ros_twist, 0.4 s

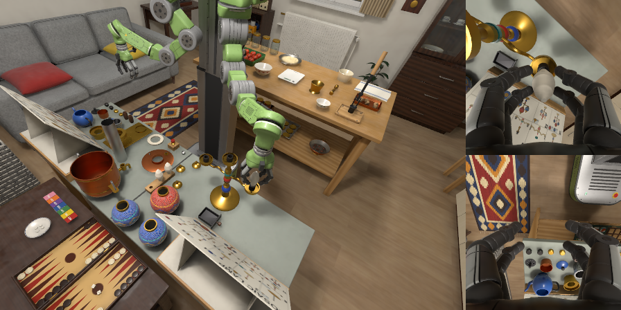R 185 -482 182, 0 0 -100, -8 100 0, 65, tips 18 -40 146, 18 40 146, -18 40 146, -18 -40 146. L 452 588 250, -2 -1 -100, -57 82 1, 31, tips 19 23 147, 18 -24 147, -18 -23 147, -18 23 146. Base. Camera 939 749 883, -61 -33 -72, -56 82 10

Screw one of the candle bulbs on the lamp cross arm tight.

right_twist: {linear: {x: 0.000, y: 0.000, z: 0.000}, angular: {x: 0.00, y: 0.00, z: 0.00}}
right_gripper: {position: 0.065}
right_thumb: {thumb_x: 0.000, thumb_y: 0.000, thumb_z: 0.000}
right_index: {index_x: 0.000, index_y: 0.000, index_z: 0.000}
right_middle: {middle_x: 0.000, middle_y: 0.000, middle_z: 0.000}
right_ring: {ring_x: 0.000, ring_y: 0.000, ring_z: 0.000}
left_twist: {linear: {x: 0.001, y: -0.002, z: -0.001}, angular: {x: -0.02, y: 0.00, z: 2.12}}
left_gripper: {position: 0.031}
left_thumb: {thumb_x: 0.000, thumb_y: 0.000, thumb_z: 0.000}
left_index: {index_x: 0.000, index_y: 0.000, index_z: 0.000}
left_middle: {middle_x: 0.000, middle_y: 0.000, middle_z: 0.000}
left_ring: {ring_x: 0.000, ring_y: 0.000, ring_z: 0.000}
cmd_vel: {linear: {x: 0.000, y: 0.000}, angular: {z: 0.000}}
